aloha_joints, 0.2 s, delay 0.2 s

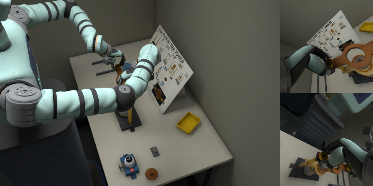R joints 74 19 -71 60 150 -115 -69, 419 -5 1052, -1 0 -100, -94 34 1, 31, tips 12 17 105, 18 61 106, 3 61 105. L joints 58 48 -71 123 74 -119 143, 418 146 1052, -1 0 -100, -94 -34 0, 31, tips 13 -17 105, 18 -61 105, 4 -61 105. Torso joints 413. Base. Camera 171 -863 2012, 22 63 -75, 94 -35 -1
[1.015, 0.845, -1.241, 2.142, 1.284, -2.085, 2.496, 0.39, 0.013, -0.017, 0.105, 0.018, -0.061, 0.105, 0.004, -0.061, 0.105, 1.293, 0.331, -1.242, 1.048, 2.625, -2.002, -1.200, 0.39, 0.012, 0.017, 0.105, 0.018, 0.061, 0.106, 0.003, 0.061, 0.105, 0.413, 0.000, 0.000, 0.000]

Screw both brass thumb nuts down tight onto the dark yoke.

[1.010, 0.850, -1.240, 2.143, 1.273, -2.072, 2.478, 0.28, 0.013, -0.022, 0.105, 0.018, -0.057, 0.105, 0.003, -0.057, 0.105, 1.290, 0.335, -1.238, 1.059, 2.609, -1.987, -1.197, 0.25, 0.012, 0.023, 0.105, 0.018, 0.055, 0.106, 0.004, 0.057, 0.106, 0.413, 0.000, 0.000, 0.000]
